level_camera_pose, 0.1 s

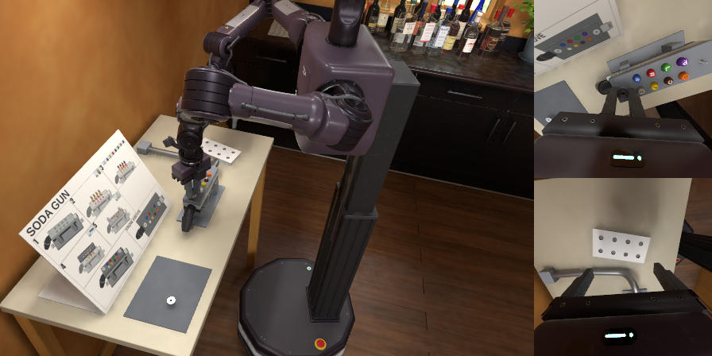R -107 795 1207, 0 100 0, 97 0 -23, 110. L -153 831 868, 0 100 -1, 64 0 77, 20. Base. Camera 1812, 6 66 75, 100 -9 0
R473699552500600500597500477110 L462708467500600499564500577020 B500500500

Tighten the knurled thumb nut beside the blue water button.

L462708467500600500592500539000
